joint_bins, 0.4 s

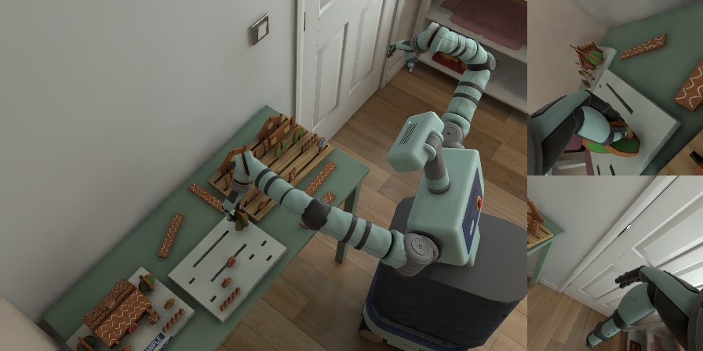R joints 111 123 -36 118 157 -141 111, 379 -412 294, 0 0 -100, 87 -50 0, 81, tips 13 -10 103, 18 89 104, 3 90 105. L joints 129 38 -117 43 136 -118 129, 714 255 84, -21 4 -98, -34 -94 4, 4, tips 12 -30 105, 17 -47 106, 3 -46 105. Torso joints 81. Base. Camera 223 1004 1647, 25 -50 -83, -92 -40 -4

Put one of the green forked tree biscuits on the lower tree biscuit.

128 128 128 128 128 128 128 255 128 128 128 128 128 128 128 128 128 122 128 127 133 122 136 132 0 128 130 129 128 128 128 128 128 128 128 128 128 128
